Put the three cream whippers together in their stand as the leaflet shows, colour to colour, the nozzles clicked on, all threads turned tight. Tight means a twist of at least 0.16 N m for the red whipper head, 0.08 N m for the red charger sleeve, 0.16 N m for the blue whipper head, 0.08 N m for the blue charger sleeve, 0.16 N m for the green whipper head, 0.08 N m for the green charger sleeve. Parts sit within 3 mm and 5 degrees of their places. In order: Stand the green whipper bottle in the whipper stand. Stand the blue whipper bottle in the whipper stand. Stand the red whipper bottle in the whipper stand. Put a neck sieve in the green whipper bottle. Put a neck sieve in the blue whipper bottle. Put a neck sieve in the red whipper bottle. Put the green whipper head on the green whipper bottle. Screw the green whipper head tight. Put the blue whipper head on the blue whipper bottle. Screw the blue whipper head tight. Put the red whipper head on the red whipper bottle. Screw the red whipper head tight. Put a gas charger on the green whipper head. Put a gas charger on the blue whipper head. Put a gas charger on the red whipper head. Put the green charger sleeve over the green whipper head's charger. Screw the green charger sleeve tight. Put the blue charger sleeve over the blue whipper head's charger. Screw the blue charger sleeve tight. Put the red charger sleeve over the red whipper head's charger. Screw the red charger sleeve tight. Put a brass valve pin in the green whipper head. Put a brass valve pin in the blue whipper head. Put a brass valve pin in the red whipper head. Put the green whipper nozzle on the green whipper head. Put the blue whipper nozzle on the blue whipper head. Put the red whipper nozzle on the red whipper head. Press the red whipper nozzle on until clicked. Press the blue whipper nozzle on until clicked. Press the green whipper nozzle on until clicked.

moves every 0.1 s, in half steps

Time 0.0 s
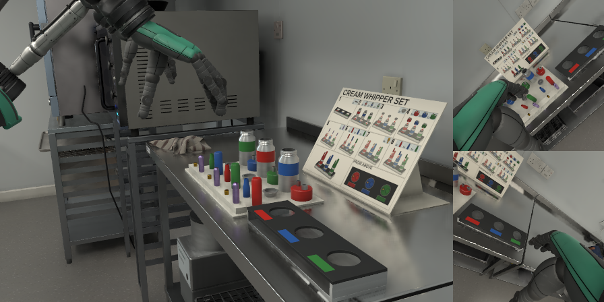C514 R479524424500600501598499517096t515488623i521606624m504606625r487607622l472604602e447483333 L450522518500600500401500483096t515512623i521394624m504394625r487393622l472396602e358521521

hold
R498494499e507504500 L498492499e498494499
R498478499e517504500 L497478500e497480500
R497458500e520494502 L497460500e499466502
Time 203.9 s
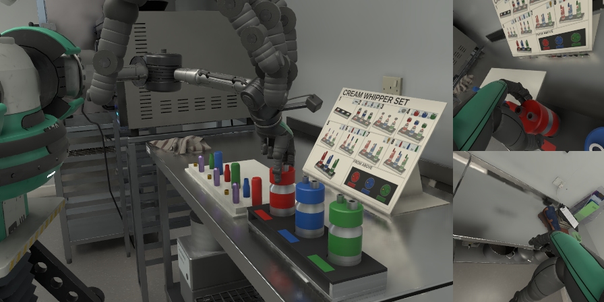C514 R492505326500600500599500486096t515488623i521606624m504606625r487607622l472604602e413511293 L527573486500600500463500407062t515492625i524415625m507414625r490460566l479461559e459516525

L500498500t500497500i500503500m500503500
L502498501501502503500t500496500i500505500m500505500
Lt500496500i500505500
L500500500500502500500t500496500i500505500m500505500
L498502499500520500500t500496500i500505500m500505500
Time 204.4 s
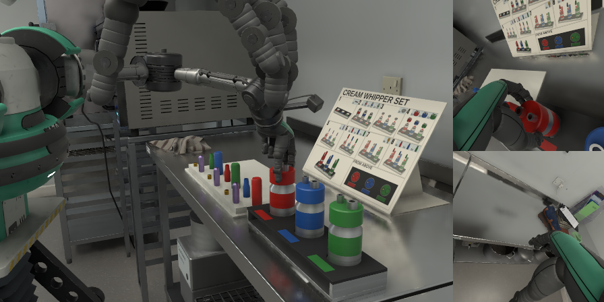C514 R492506326500600500599500486096t515488623i521606624m504606625r487607622l472604602e413511293 L528573487499600500462500408054t515489625i524419625m507419625r490460566l479461559e459516524

L498506499500546500500t500499500i500501500m500501500
L497508501500576500500t500489499i499505500m499505499r500500499l500500499e452490549
L497512501500598500500t501478497i499510499m499509498r500500497l500500498e434490561
L497508501500610500500t501471494i498515498m499514497l501500497e425496561
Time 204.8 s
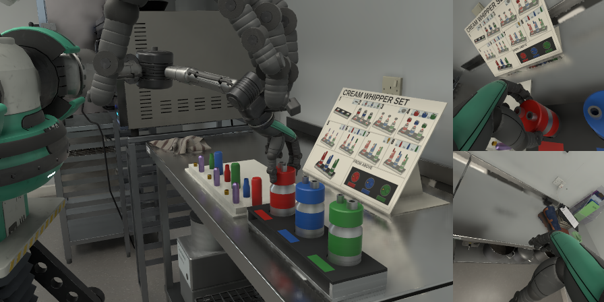C514 R492506326500600500599500486096t515488623i521606624m504606625r487607622l472604602e413512293 L528574486499600500425500434052t516487624i524420626m506420625r490460565l479461558e451515533

L496508503499614502500m500513497r500500497e420498558
L498508503499612502500t501471493i499517497m500515496r500500497l501499497e429500545
L498508503497610501500r500500497e443502532
L498506503498602499500r500500497l500500498e462502520
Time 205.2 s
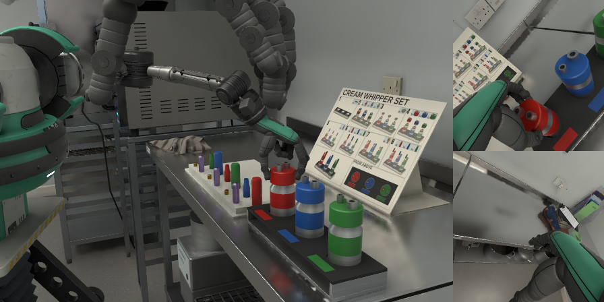C514 R492505326500600500599500486096t515488623i521606624m504606625r487607622l472604602e412511293 L527574486499600501400499505050t516486624i524421625m506421625r490460561l479460555e438514542

L498506503498596499500t500471494r500500497l500500498
L498506503500592500500
L501506503499592502500
L501506503499590502500m500515497r499499498l500499498
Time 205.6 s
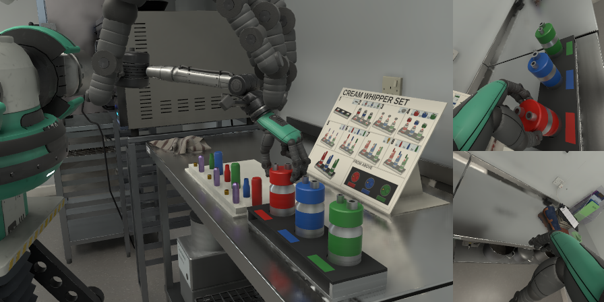C514 R492506326500600500599500486096t515488623i521606624m504606625r487607622l472604602e412511293 L527574486500600501423499564050t515486624i524421625m506421625r491460559l479460553e436515542

L501506503499582502500
L501506503499572502500
L500506500499548502500
L500506500r500498499l500499499
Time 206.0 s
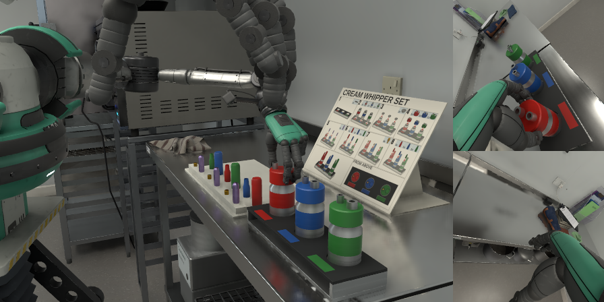C514 R492505326500600500599500486096t515488623i521606624m504606625r487607622l472604602e412511293 L527574487500600500461500592050t515487624i524421625m506421625r490459557l479459551e443518538

hold
hold
L500510500499504502500t502465491i498518497m500516496
L502514501499508502500t503459488i497521496m500519495e510500494
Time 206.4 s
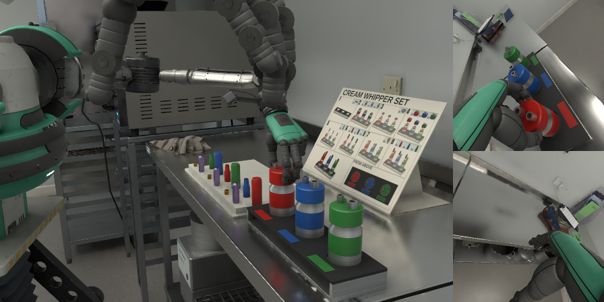C514 R492505326500600500599500486096t515488623i521606624m504606625r487607622l472604602e412511293 L527574487500600500464500593050t515487624i524422625m506421625r490458556l478458551e443519538

L500522500501518503500t503458487m500520494e517502489
L500528500501528503500
L500530500501534503500i498522495
L500530500501536503500
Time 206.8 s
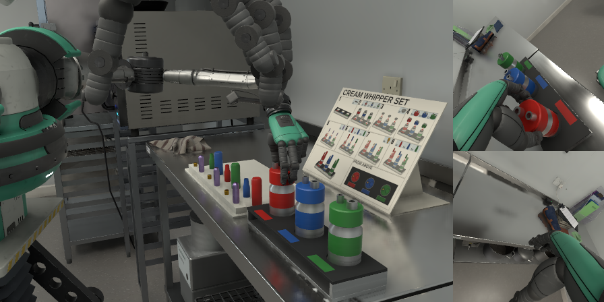C514 R491505326501600500599499486096t515488623i521606624m504606625r487607622l472604602e413512293 L527574487501600500479500598049t515487624i524422625m506422625r490457556l478458551e447519536

L500530500501536503500
L499530502501536503500
L499528502501536503500
L499528502503536504500
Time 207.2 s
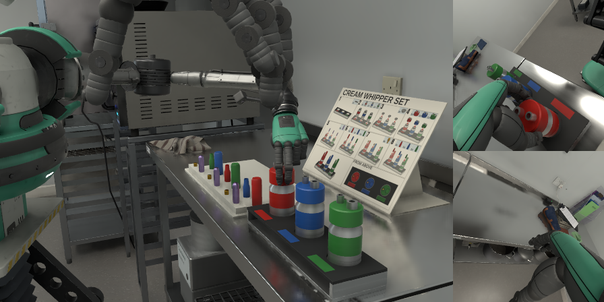C514 R491505326501600500599499486096t515488623i521606624m504606625r487607622l472604602e413512293 L527575487501600500504500600049t515487624i524423625m507423624r490457556l478458551e452520531

L499528502503536504500
L501528503503536504500
L501528503501536503500e529504468
L499528502503536504500
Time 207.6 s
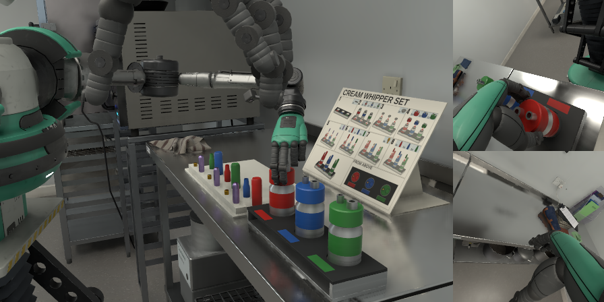C514 R491505325501600500599499486096t515488623i521606624m504606625r487607622l472604602e413512293 L528575486501600500527500596049t516488624i524423625m507423624r490457556l478458551e458520526

L498528503503536504500
L498528503503536504500
L498526503502528501500
L498526503502520501500
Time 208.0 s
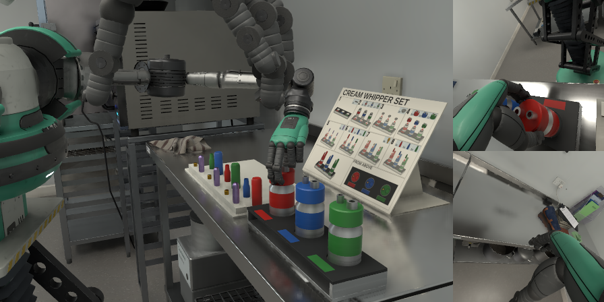C514 R491506325500600500599500486096t515488623i521606624m504606625r487607622l472604602e412511293 L527575486501600500548500588049t518488624i524423625m506424623r490457556l478458551e462520520

L500526504503516504500
L500526504503514504500
L498526503503514502500
L497526505502512501500
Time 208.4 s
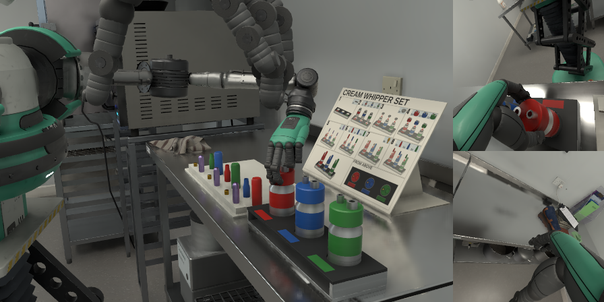C514 R491505325501600500599500486096t515488623i521606624m504606625r487607622l472604602e412511293 L528575486501600500555500583049t519488624i523423625m506424623r490457556l478458550e464520518

hold
hold
L500508504503504504500
L500494504504502505500
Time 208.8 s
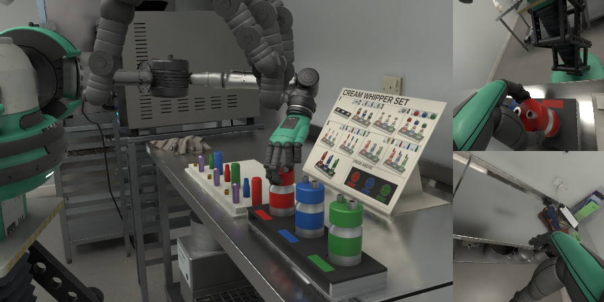C514 R491505325500600500599500486096t515488623i521606624m504606625r487607622l472604602e412511293 L527575486500600500558500582049t518488624i524423625m506424624r490457556l478458550e464520517

L501492503504494505500
L501494503502484501500t503457487i498520496m499518495
L500496500500478500500
L497496501501478498500e486494522
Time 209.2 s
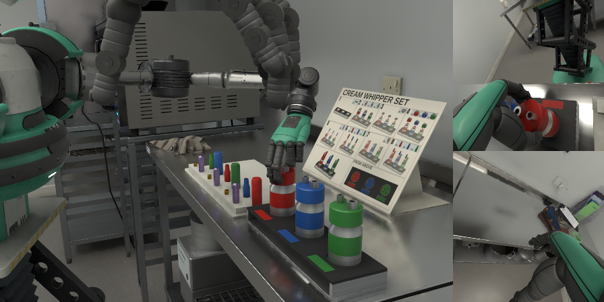C514 R492505326500600500599500486096t515488623i521606624m504606625r487607622l472604602e413511293 L528574487498600501551500586049t515487624i524422625m506423624r490457556l478458550e463520519

L499500502501484498500t506457487m500519494
L500504500
hold
L500504500502500501500
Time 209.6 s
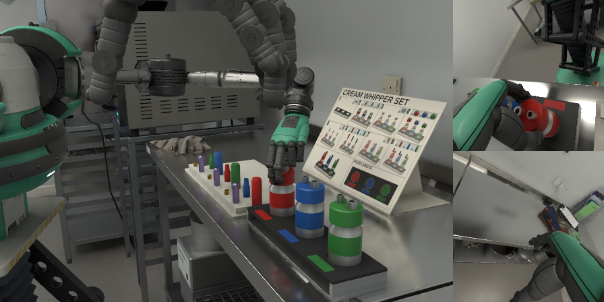C514 R492505326500600500599500486096t515488623i521606624m504606625r487607622l472604602e412511293 L528574487499600501544500590049t517487624i524422625m506423624r490457556l478458550e462519521

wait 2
Lt504467492i498516497m500515496
Lt501489499i499506499m500505499
Lt500501500i500499500m500499500
Lt500501500i500499500m500499500
Lt500501500i500498500m500498500
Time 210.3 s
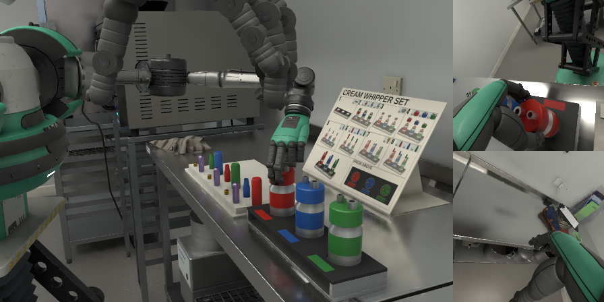C514 R492505326500600500599500486096t515488623i521606624m504606625r487607622l472604602e412511293 L527574487498600502544499590054t517490624i524421625m506422624r490457556l478458550e462519520

L499498502t500501500i500498500m500498500
L499472502t500505499i500494500m500494500r500501501l500501501
L498440503t499507499i500491500m500490500r500503503l501503503
L487414511t499504500i500494500m500492501r500502506l500501504
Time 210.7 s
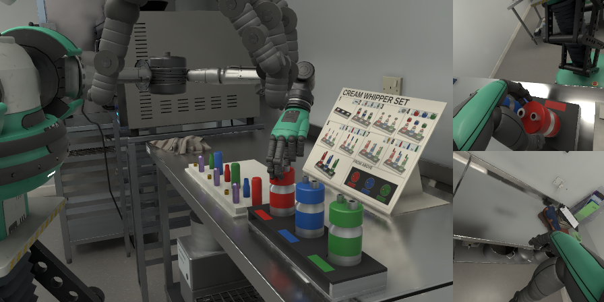C514 R492505326500600500599500486096t515488623i521606624m504606625r487607622l472604602e412511293 L527569487498600502544499590063t517494624i524415625m506416624r490459557l478460552e462517521

L476410523500496500500i500498500m500497501l500501503e475462532
L473434528500470500500t499498501r500500503l500500506
L474468527500442500500r500500502
L475492525500426500500r500500502
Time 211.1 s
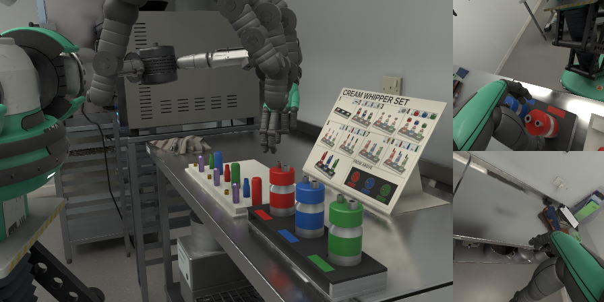C514 R492506326500600500599500486096t515488623i521606624m504606625r487607622l472604602e413512293 L523556492499600502526499596067t515494625i524413625m506412625r490460562l478461558e453513531

L474498527500424500500r500500502
L473504528498422499500r500500502
L470508529498422499500r500500502e404494554
L468514533500422500500r500500502
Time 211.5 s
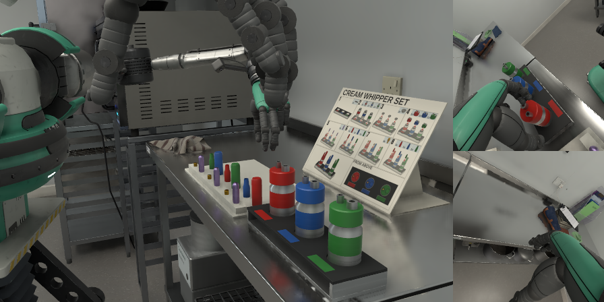C514 R492505326500600500599500486096t515488623i521606624m504606625r487607622l472604602e413512293 L517557497498600501473499596066t515494625i524413625m506413625r490460565l478461559e435513543

L465518533500424500500
L465522533500424500500
L468522533498422499500
L469524531500422500500
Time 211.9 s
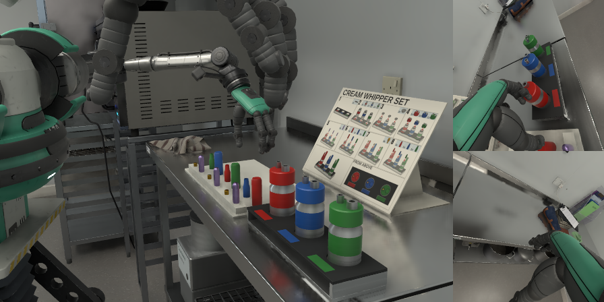C514 R492505326500600500599500486096t515488623i521606624m504606625r487607622l472604602e413512293 L511561504499600500428499569066t515494625i524413625m506413625r490460566l478461559e416513549

L471526527500422500500
L475526525500424500500
L477528524500426500500
L475546528500446500500
